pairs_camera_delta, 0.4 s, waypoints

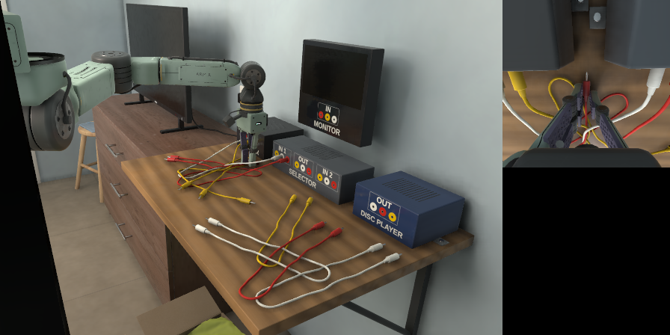R -2 -24 1201, -2 92 38, 50 34 -80, 11. Base. Camera 458, 2 -92 -38

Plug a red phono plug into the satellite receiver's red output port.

position x=-2 y=-35 z=-11 rotation rx=-0.1 ry=+0.1 rz=-0.1 grip=-11 | base forward=+0 left=+0 turn_left=+0.0
